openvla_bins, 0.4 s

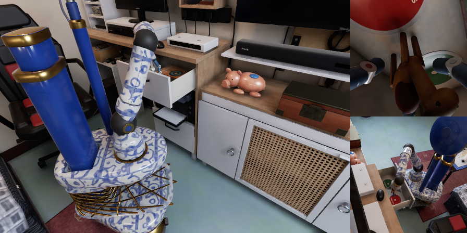R -125 -228 1077, 25 91 33, 94 -14 -30, 68, tips 0 -42 147, 36 21 147, -36 21 146. Camera 1200, -5 -80 -60

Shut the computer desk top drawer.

126 107 116 130 128 128 122 128 128 128 128 128 128 128 128 128
